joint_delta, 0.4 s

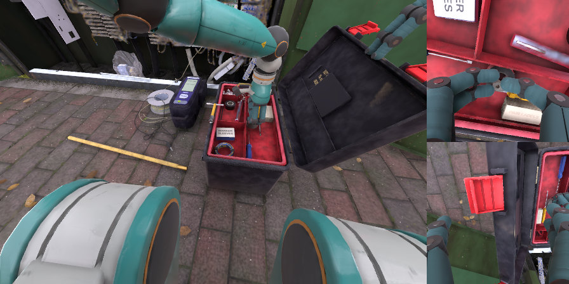R joints 73 82 -22 121 82 -98 -37, 517 -300 445, 0 0 -100, 0 100 0, 126, tips 0 -75 146, 12 74 147, -12 74 147. L joints 103 13 -68 45 -124 73 69, 599 -56 182, 0 1 -100, 98 21 0, 4, tips 0 12 130, 12 -6 129, -12 -12 131. Torso joints 25. Camera 175 13 542, 63 11 -77, 17 -99 0

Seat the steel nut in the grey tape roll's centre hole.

L501496500488501495492496t500498499i500500500m500503499
